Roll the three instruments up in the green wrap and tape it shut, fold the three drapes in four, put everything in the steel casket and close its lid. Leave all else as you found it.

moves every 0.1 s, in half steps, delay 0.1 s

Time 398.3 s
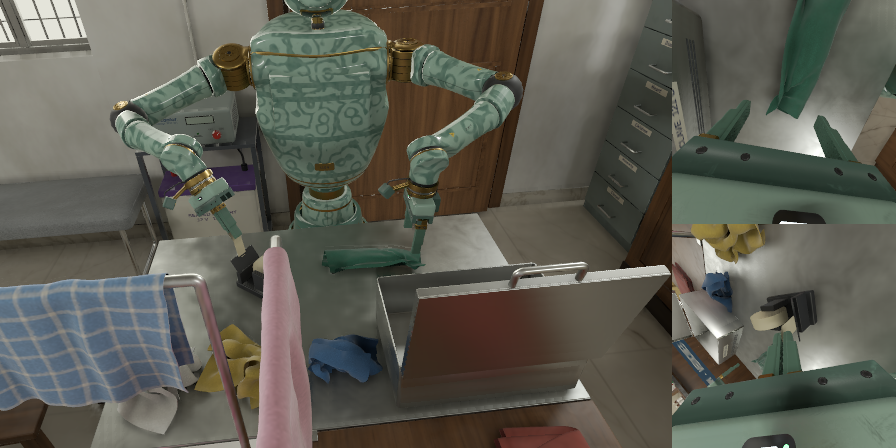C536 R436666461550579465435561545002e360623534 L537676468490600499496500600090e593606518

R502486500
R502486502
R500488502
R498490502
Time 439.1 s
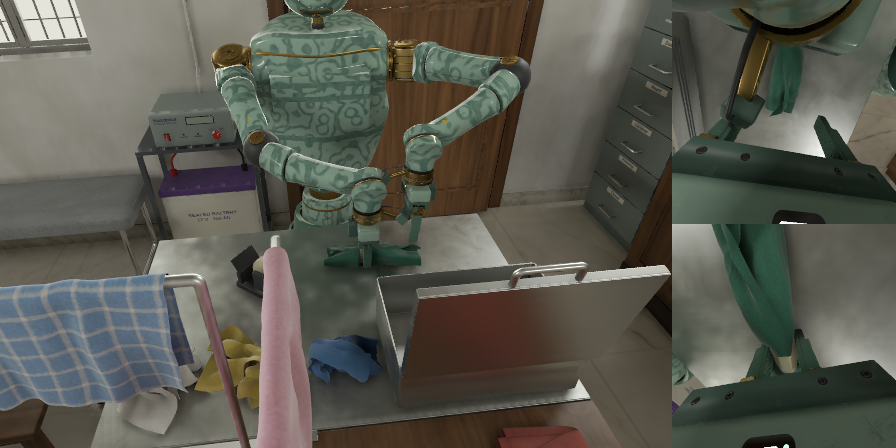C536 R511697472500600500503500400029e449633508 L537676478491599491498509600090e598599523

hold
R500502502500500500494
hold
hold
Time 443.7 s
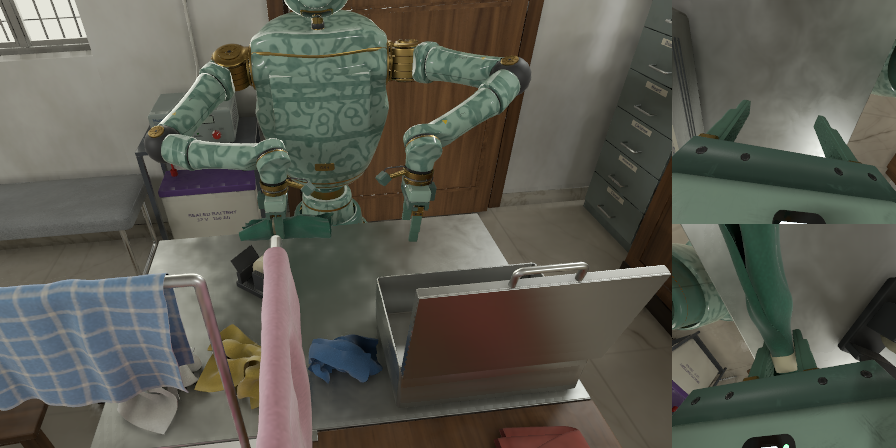C536 R455686489500600500503500400025e386630511 L537676477491599491498508600090e598599523

R452500505e462504528
R450500505
R450500505
R451500507
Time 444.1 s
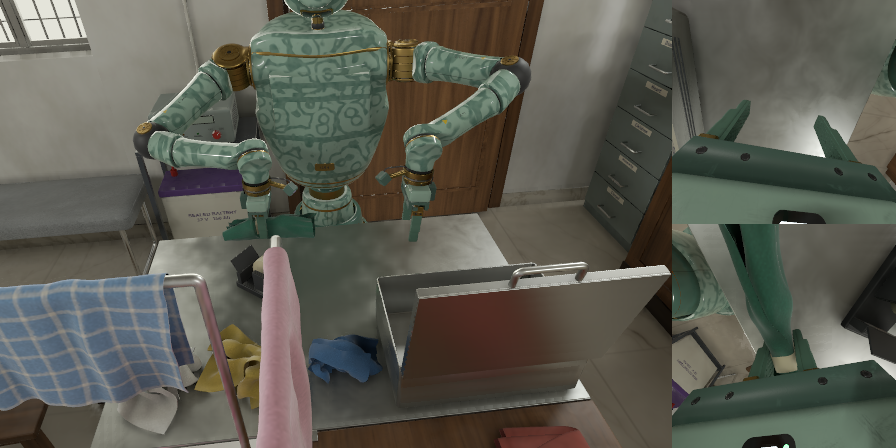C536 R444686490500600500503500400025e378630518 L537676477491599491498508600090e598599523

R452498505
R452498505
R450500505
R454502507
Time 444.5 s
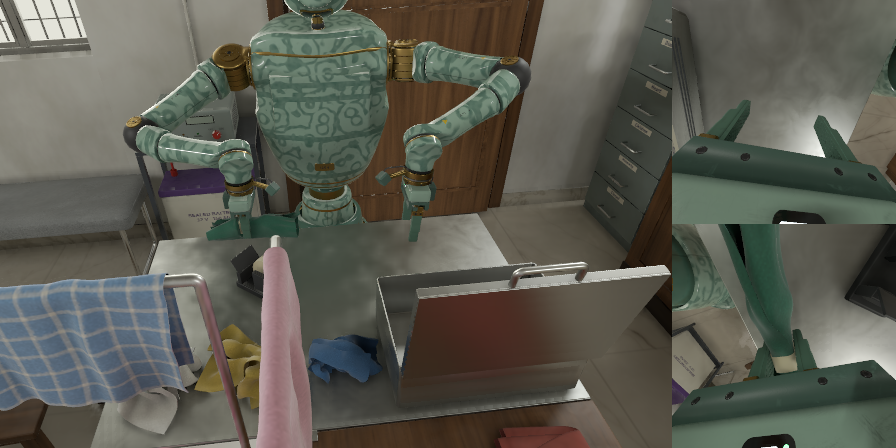C536 R433686491500600500503500400025e369629524 L537676477491599491498508600090e598599523

R472510504
R490520501
R500524500
R502522500
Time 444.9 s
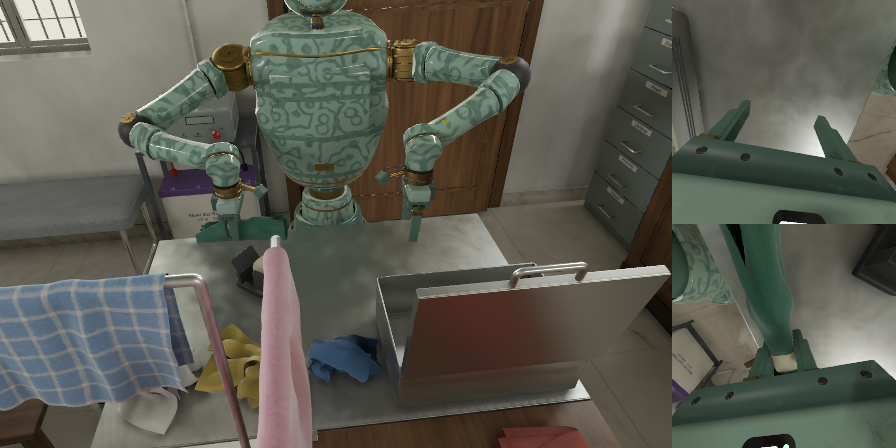C536 R427689492500600500503500400025e365629529 L537676478491599491498509600090e598599523

R500512502
hold
hold
hold
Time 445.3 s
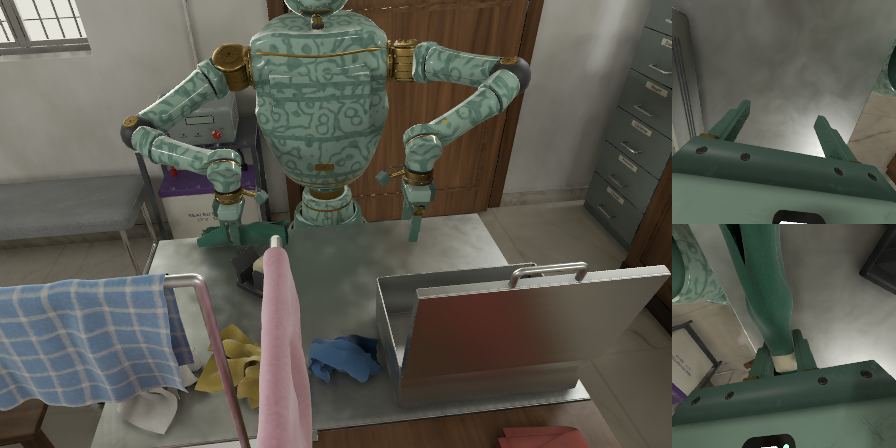C536 R427692492500600500503500400025e366630529 L537676477492599491498509600090e598599523

hold
R500502500
R500504500
R500506502
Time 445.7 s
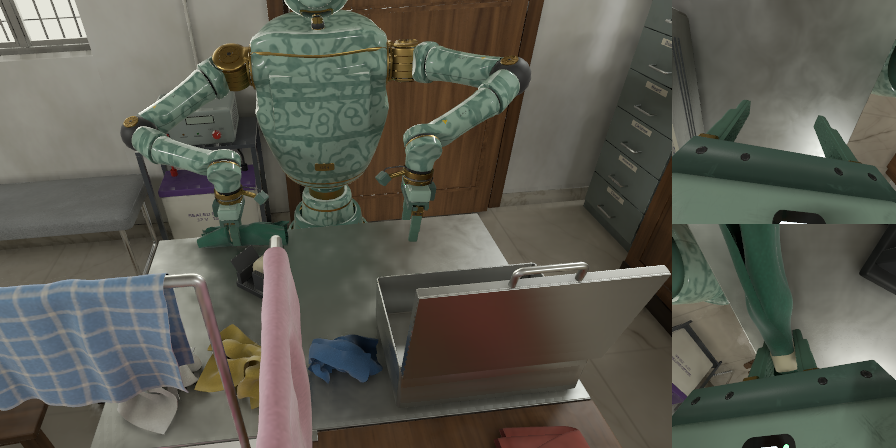C536 R427693492500600500503500400025e366631529 L537676478492599491498509600090e598599523

R500506502
R500506500
R500506500
R500506500
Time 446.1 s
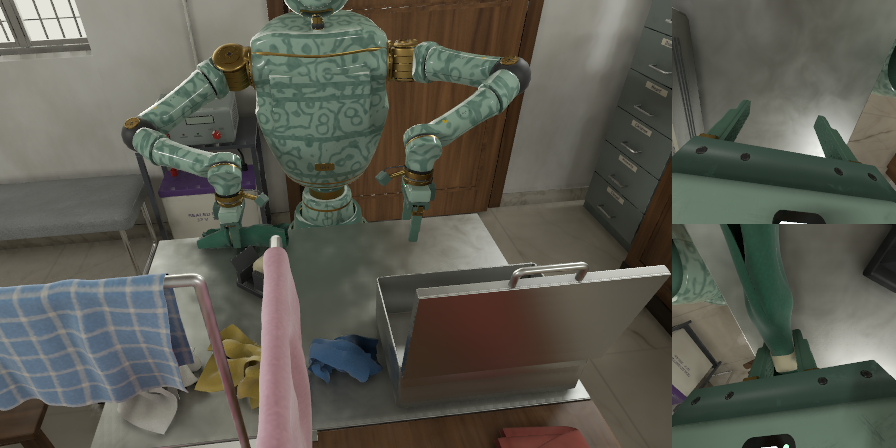C536 R427694491500600500503500400025e366631529 L537676478492599491498509600090e598599523

R500506502500502500500
R500506502
R500508500
R500498502
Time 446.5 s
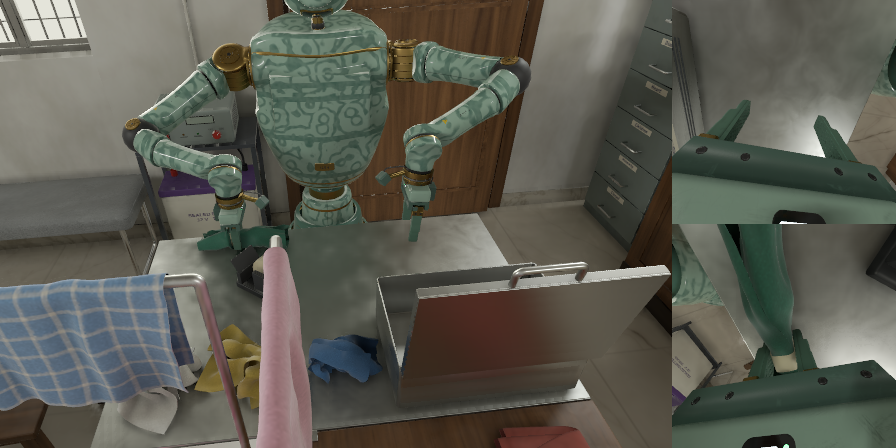C536 R427696491500600500502500400025e367632529 L537676478491599491498509600090e598599523

R500496502
hold
hold
hold
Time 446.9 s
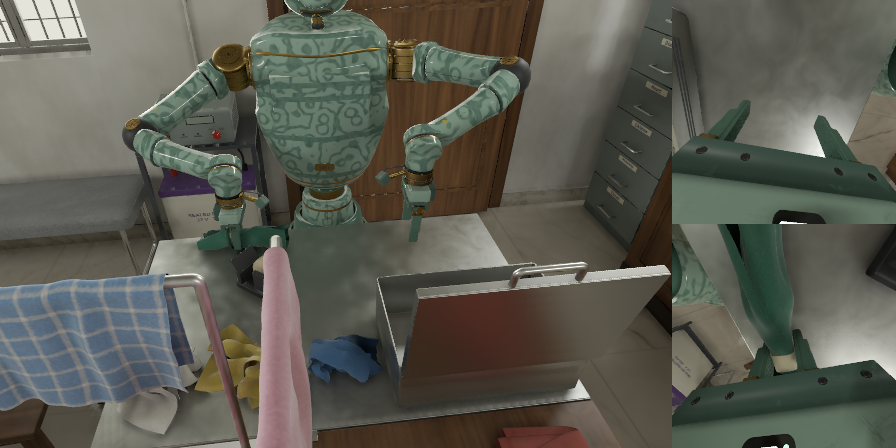C536 R427695492500600500502500400025e367632529 L537676477492599491498508600090e598599523

hold
R500498500500500500490
hold
R500500500500500500510
R500500500498500500503
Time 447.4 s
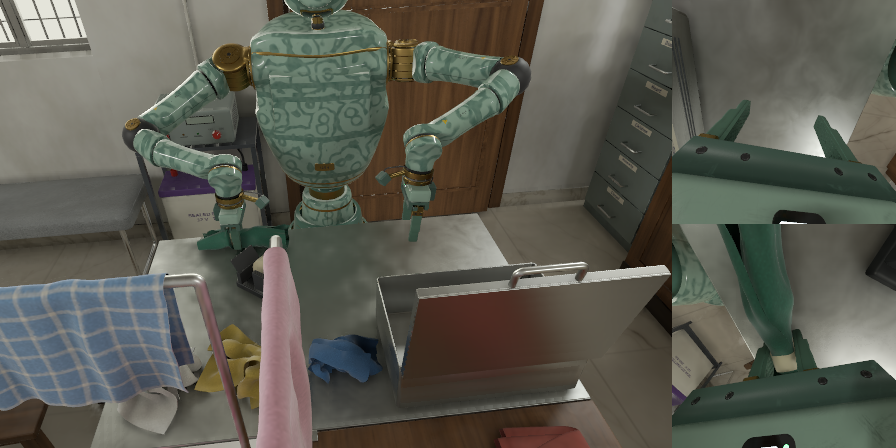C536 R427695491500600500502500400025e367632529 L537676478492599491498509600090e598599523

R500500502498500500509
hold
hold
hold
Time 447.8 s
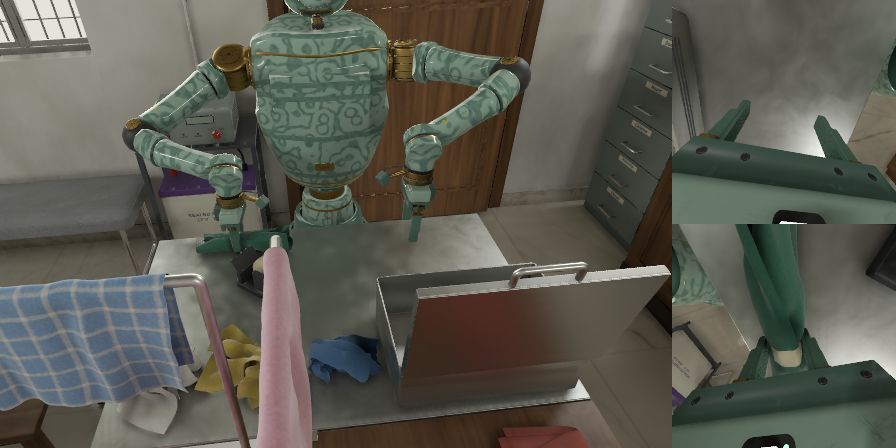C536 R427696492500600500502500400042e367632529 L537676478492599491498509600090e598599523

R500498500500500500514
hold
R500496500
R500482502
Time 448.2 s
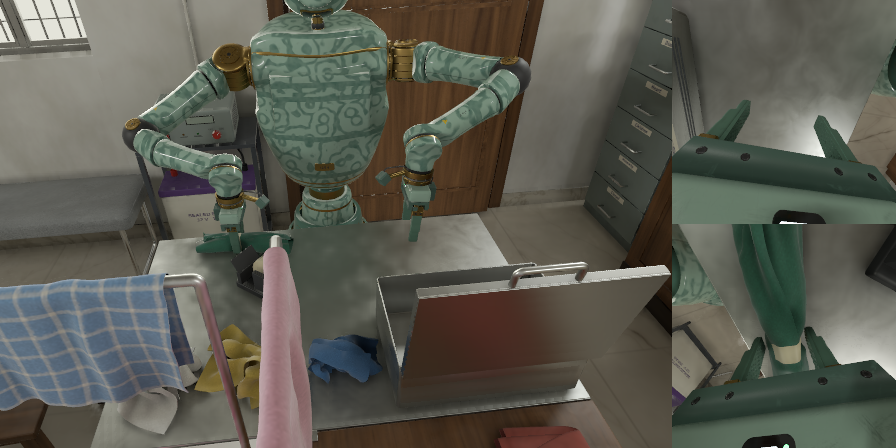C536 R427695491500600500502500400056e367632529 L537676478492599491498509600090e598599523

R498464502500500498503
R498456502
R500454500
R500454500500498500500
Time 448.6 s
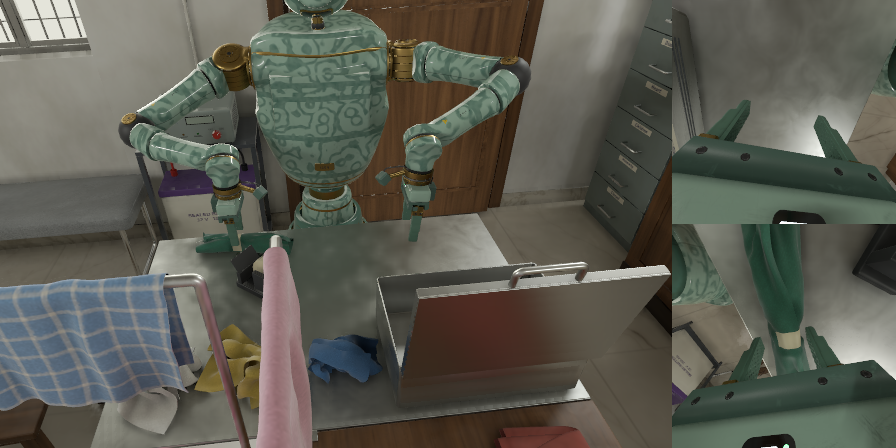C536 R427689492500600499502499400059e365629529 L537676478492599491498509600090e598599523

R498454500500498500511
R483452494
R464448487500500500510
R455448484
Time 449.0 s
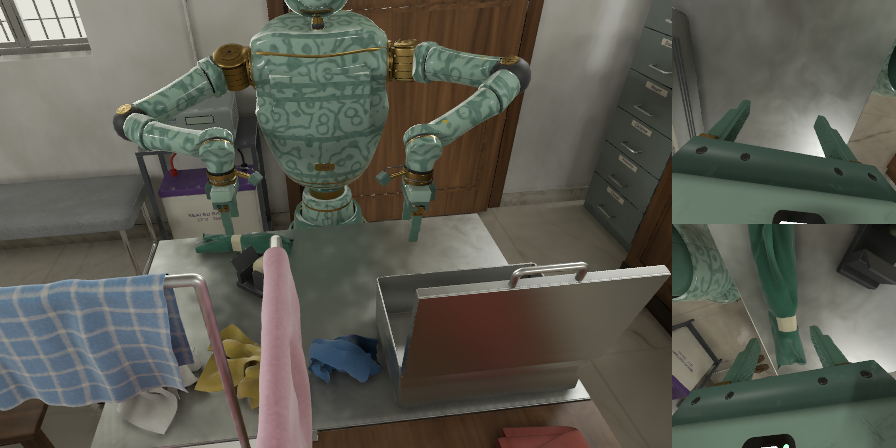C536 R426679491501600499503499400070e363623529 L537676478491599491498508600090e598599523

R455450484
R472468490
R489488495
hold
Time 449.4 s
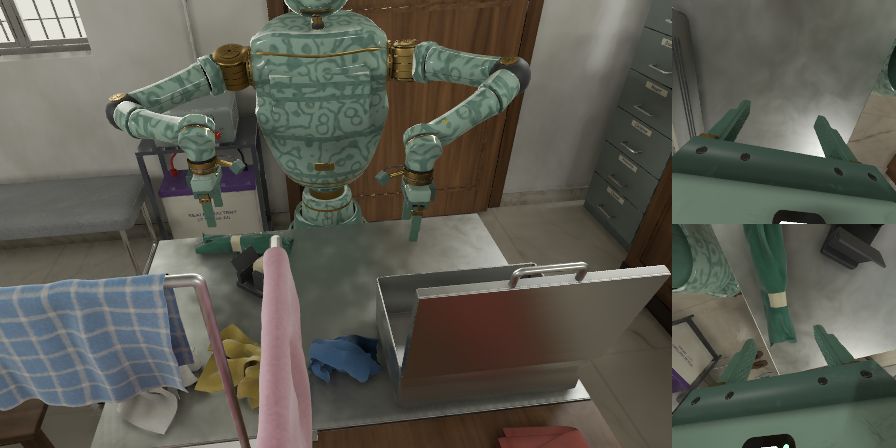C536 R417669488501600499503499400080e359617532 L537676478491599491498509600090e598599523

hold
hold
hold
R506488483500514498503
R507476467499528494504
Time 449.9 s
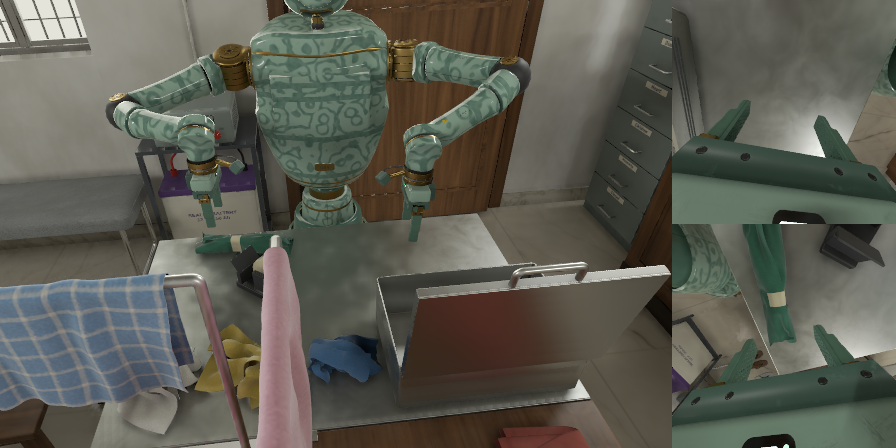C536 R417669487501600499503499400080e359617532 L537676478492599491498509600090e598599523

R508472458499532490500
R508472458499532490500
R508472460497532492500
R508472458497532492504
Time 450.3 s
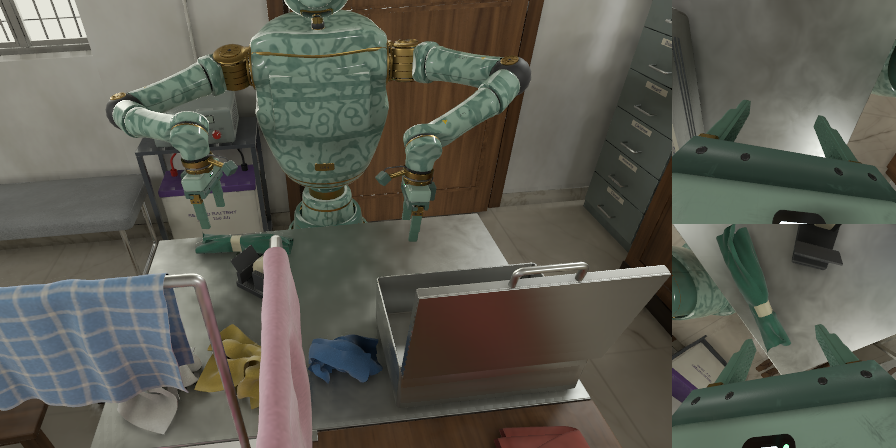C536 R419664479506600498480499402084e362615528 L537676478492599491498509600090e598599523

R508472458497532490500
R508474458497532490500
R508472458497532492500
R510474458497532492504
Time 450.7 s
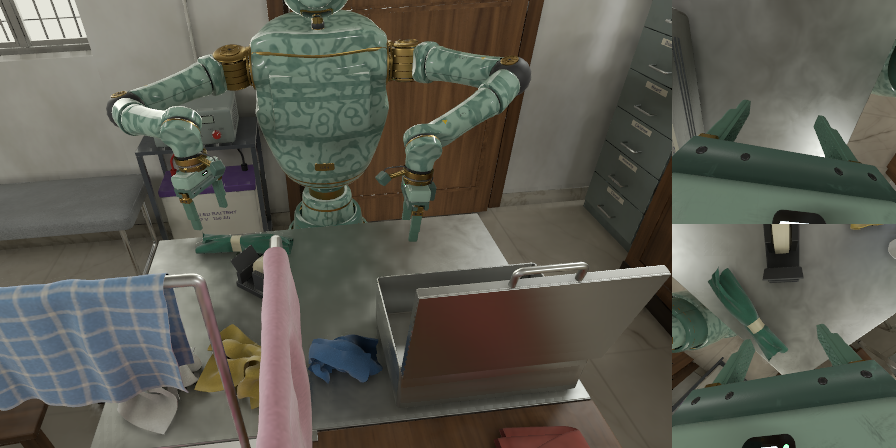C536 R420658470512599494457499410088e364613525 L537676478492599491498509600090e598599523

R515486453495530493500
R523498446495530495500
R526504444493528497500
R526504444493528497505
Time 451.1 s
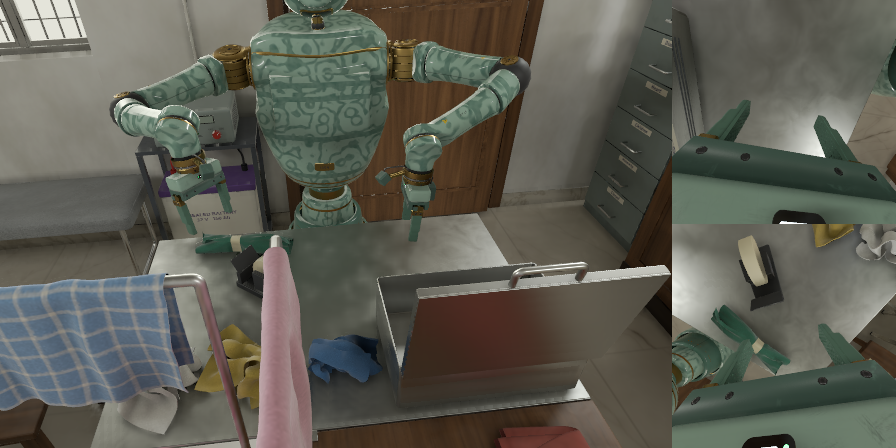C536 R424655459514598489437500422092e369612519 L537676478492599491498509600090e598599523

R526504444492530497500
R526504444492530497500
R526502444493528497500
R526502444493528495504
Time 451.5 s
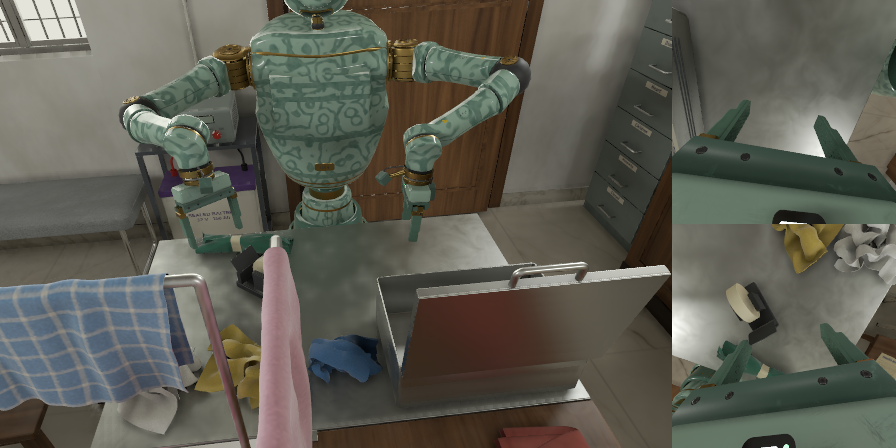C536 R429656448513597482423499436097e378613513 L537676478492599491498509600090e598599523

R526504444491530495500
R524504444492530497500
R524504446492528497500
R524504446493528497504
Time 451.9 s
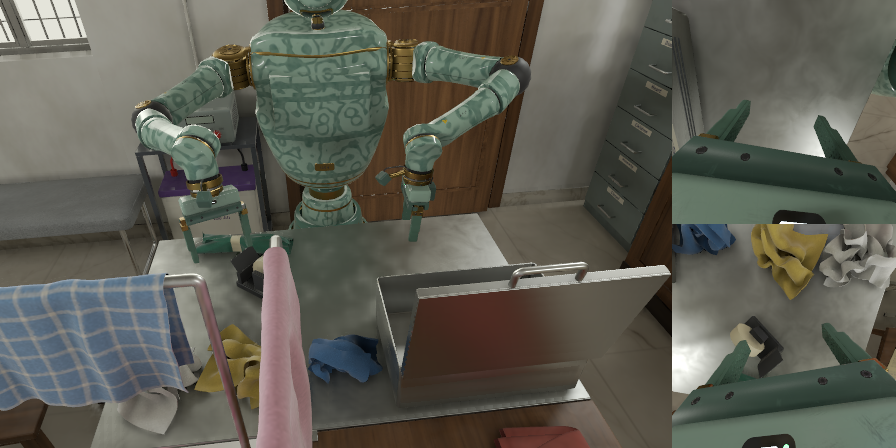C536 R435657434511596474410499457101e388613507 L537676478492599491498509600090e598599523

R524504444493530497500
R525502448492528497500
R515500467494516499500
hold
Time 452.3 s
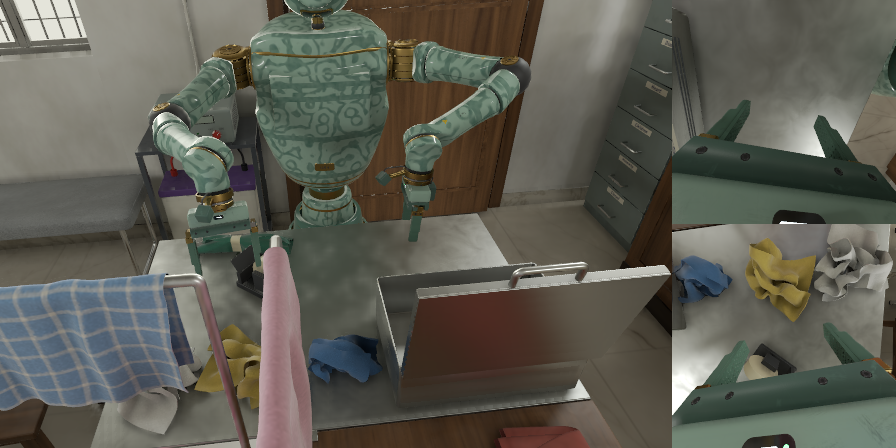C536 R439658423508595469403500475105e400613502 L537676477492599491498509600090e598599522

hold
R498500502
hold
hold
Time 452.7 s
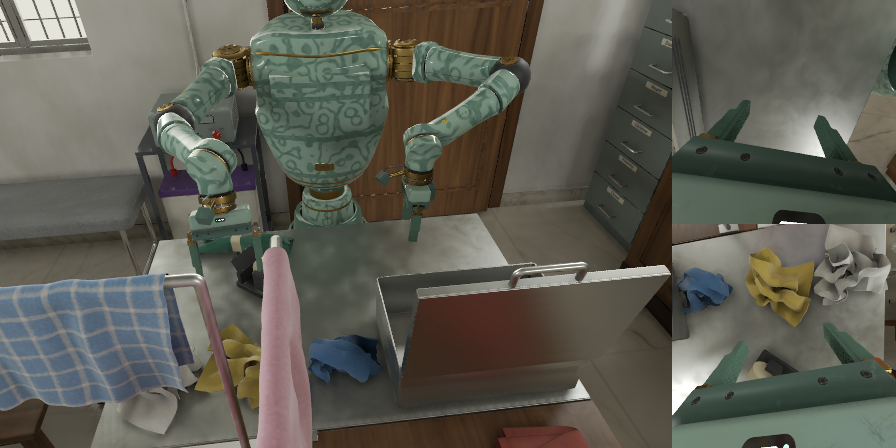C536 R441658421506594467402500480105e401613501 L537676478492599491498509600090e598599523

B501500500
B504500500
B509500500
B514500500
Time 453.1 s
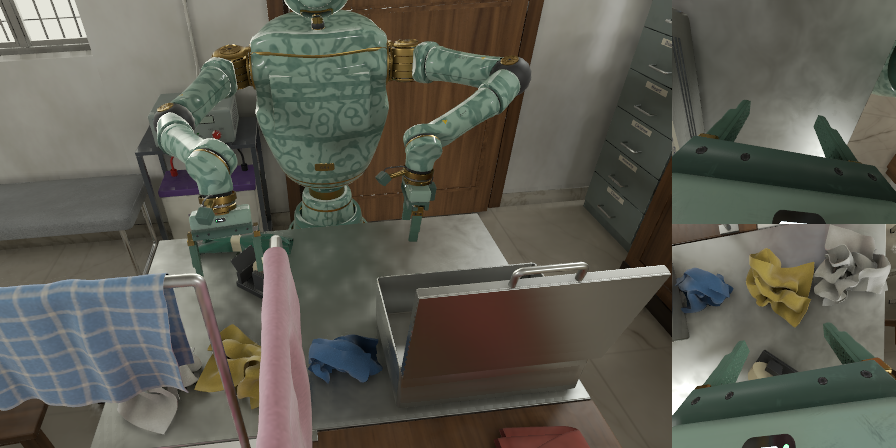C536 R441658420506594467402500480105e401613500 L537676477492599491498509600090e598599522

B516500500
B518500500
B519500500
B517500500
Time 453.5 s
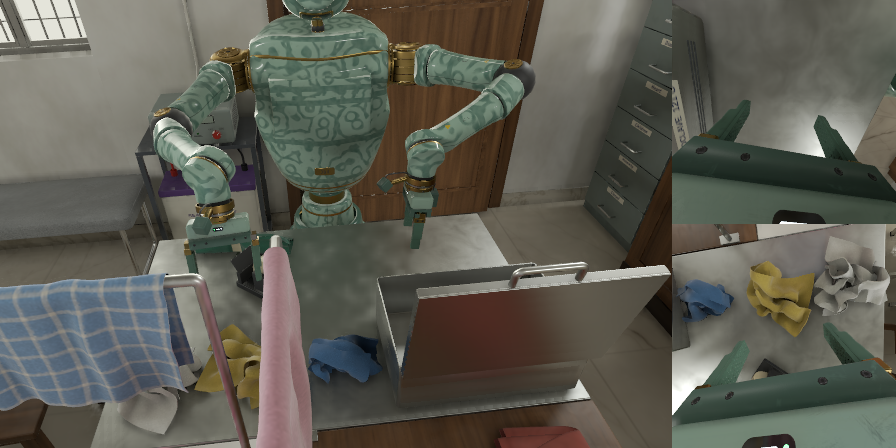C536 R441658413506594467402500480105e401613494 L537676470492599491498509600090e598599515

B515500499
B512500499
B507500500
hold
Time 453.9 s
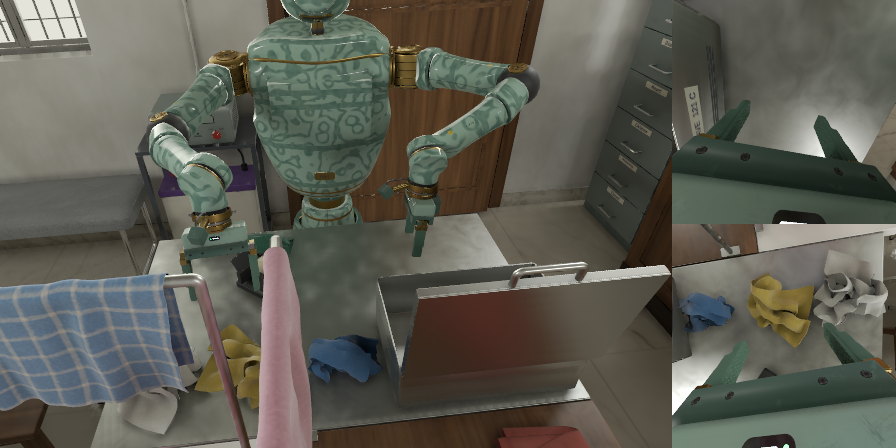C536 R441658406506594467402500480105e401613487 L537676463491599491498508600090e598599508

hold
hold
hold
R500500500500500500479
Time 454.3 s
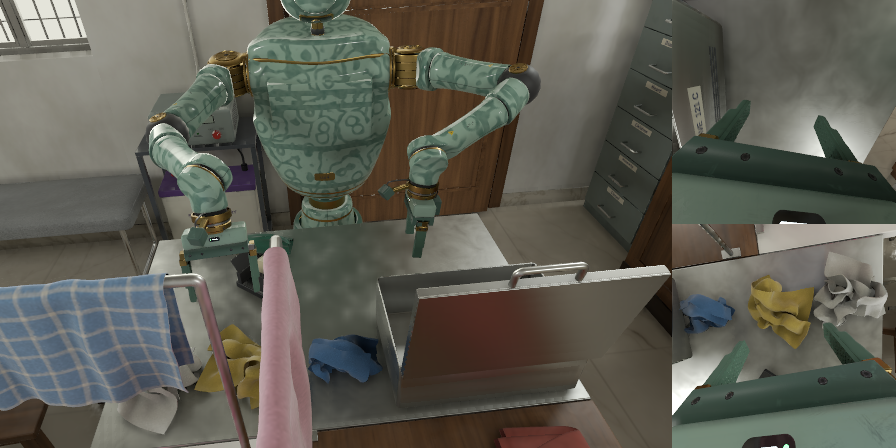C536 R441658406506594467402500480105e402613486 L537676463491599491498509600090e598599508

R498502502
R496504503500498500500
R496508501
R496510501500498500500
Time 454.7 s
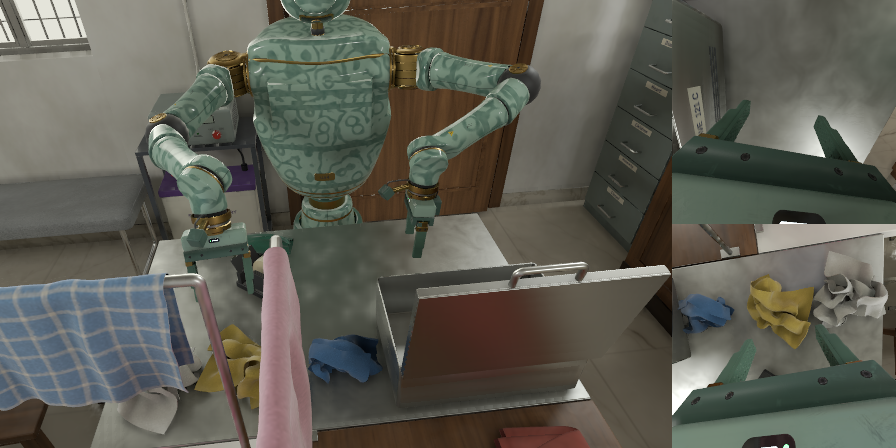C536 R440659406506594467402499479084e401613487 L537676463491599491498509600090e598599508

R496510501
R494508501500498500500
R494508503
R494510503500498500500
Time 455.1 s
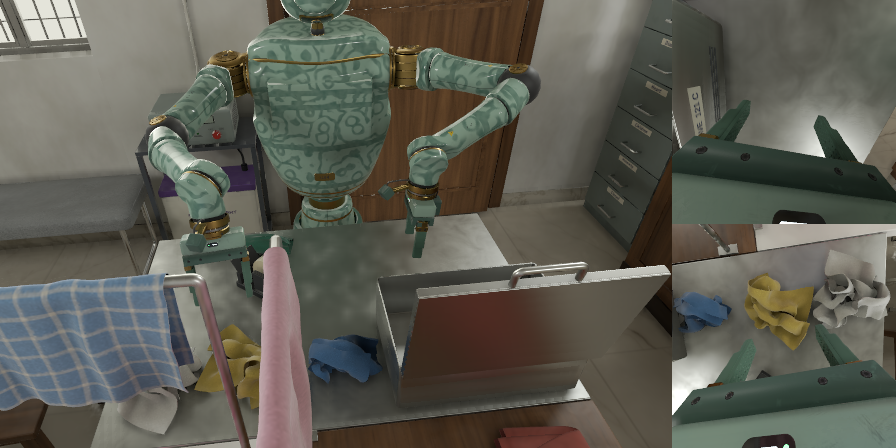C536 R440661406507594467402500478084e401614487 L537676463491599491498508600090e598599508

R494510501
R496508501500498500500
R496508501
R494508501498498500500
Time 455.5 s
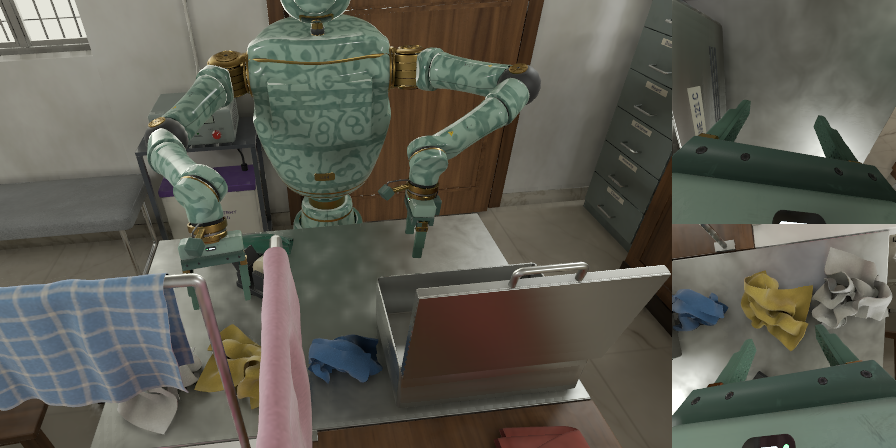C536 R439663406507594468403500477084e400615487 L537676463491599491498508600090e598599508

R494510501
R494510503500498500500
R496508503
R496508501500498498479
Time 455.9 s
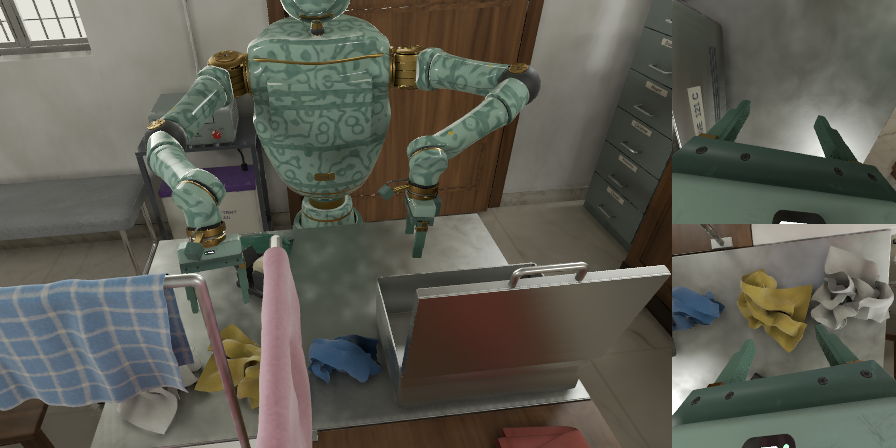C536 R437666406508594467403499475084e399617488 L537676463491599491498508600090e598599508

R496508501
R494508501500498500500
R496510503500496500500
R496510503
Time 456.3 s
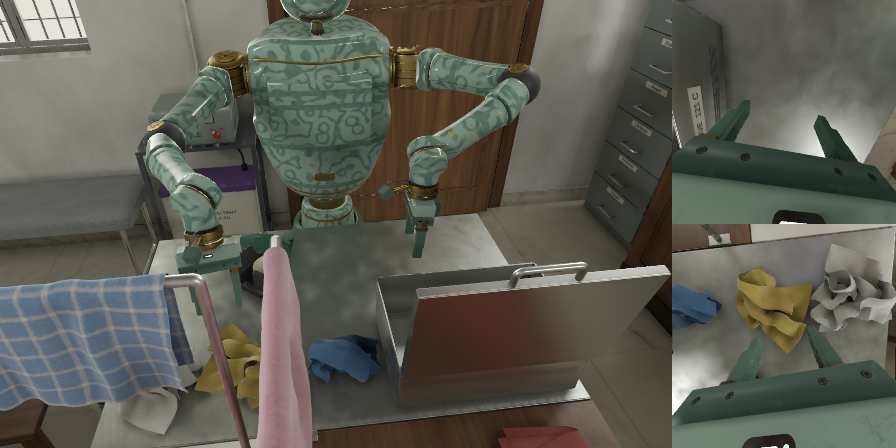C536 R436668406509594467403500474063e398618488 L537676463491599491498508600090e598599508

R494508501500498500500
R494508501
R496510501500498500500
R496510501
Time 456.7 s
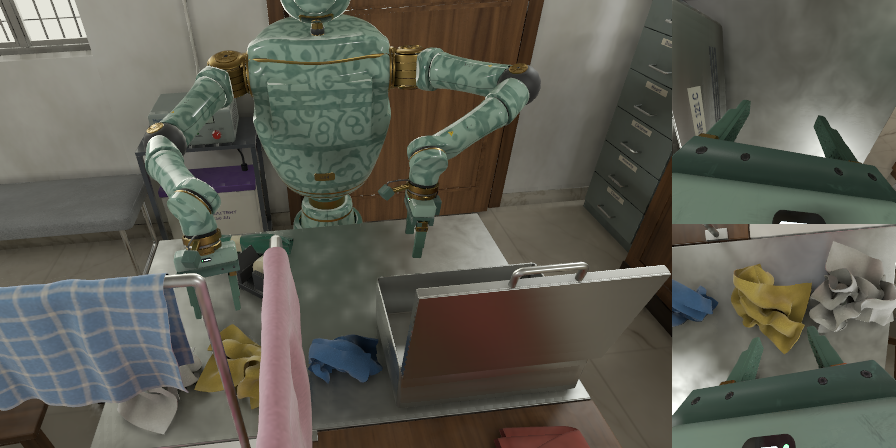C536 R435670406509594468404500472063e398619489 L537676463491599491498509600090e598599508

R494508501500498500500
R494508501
R496508503500498500500
R496510503
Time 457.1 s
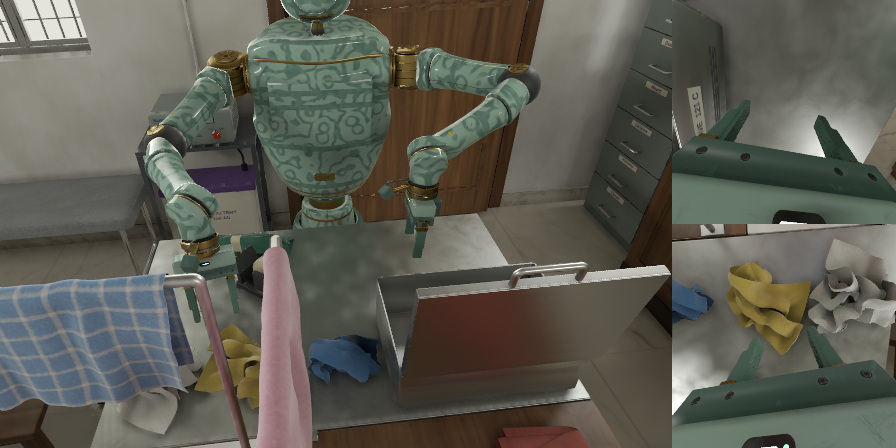C536 R434673406510594468404500471063e398620489 L537676463491599491498509600090e598599508

R494510501498498500500
R494508501
R494508501500498500479
R496508501
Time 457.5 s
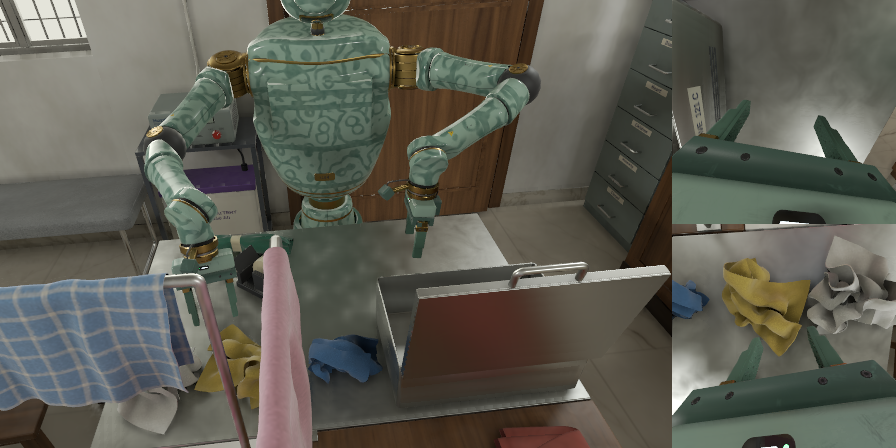C536 R433675406510594467405500469063e397622490 L537676463491599491498508600090e598599508

R496508503500498500500
R496510503500498500500
R494510501500498500500
R496510501500498500500
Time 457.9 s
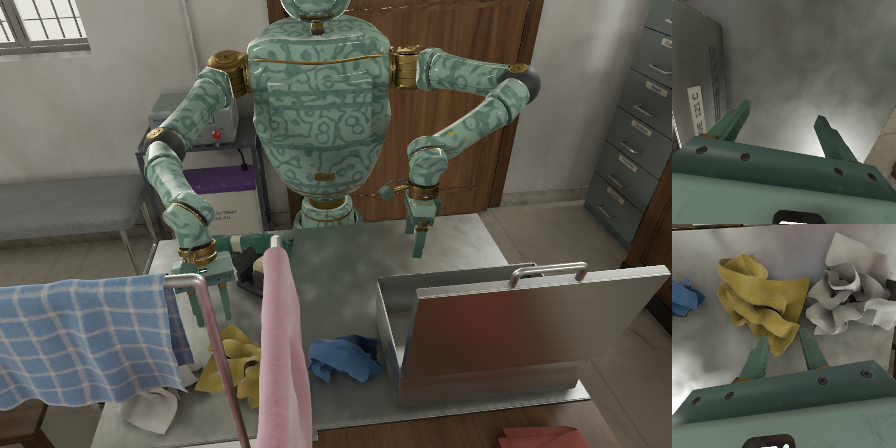C536 R432677406511594468405500468042e397623490 L537676463491599491498508600090e598599508

R496508501500498500500
R494508501500498500500
R494508501500498500500
R494510503500498500500
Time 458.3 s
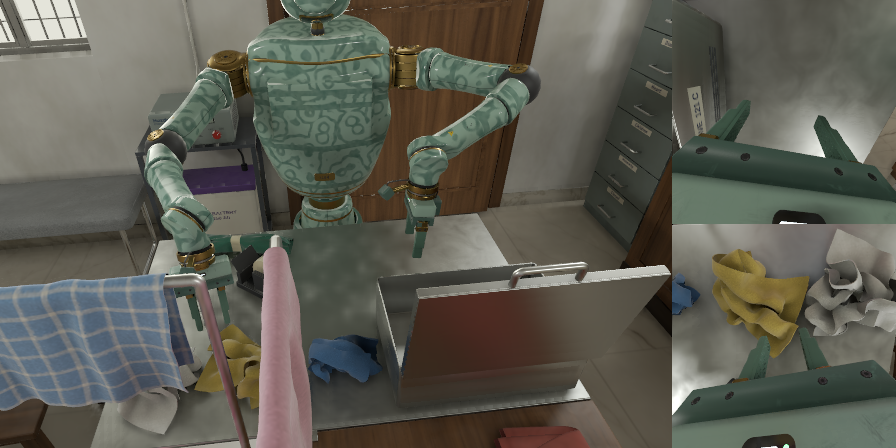C536 R431679406511594468406500466042e397624490 L537676463491599491498509600090e598599508

R496510503
R496508501498498500500
R496508501
R496510503500498500500
